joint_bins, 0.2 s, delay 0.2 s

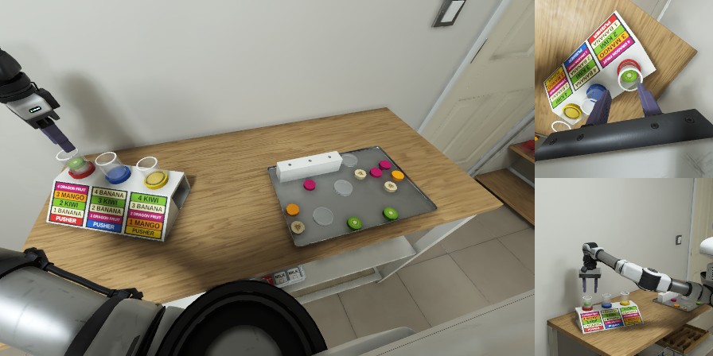R joints -66 106 81 60 81 105 51, 759 352 181, 1 0 -100, 75 66 1, 46. Torso joints 567. Base. Head -15 49. Camera 245 -20 506, 63 -17 -75, -26 -97 0

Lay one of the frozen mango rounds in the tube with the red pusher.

119 129 121 163 118 127 104 96 128 128 128 128 128 128
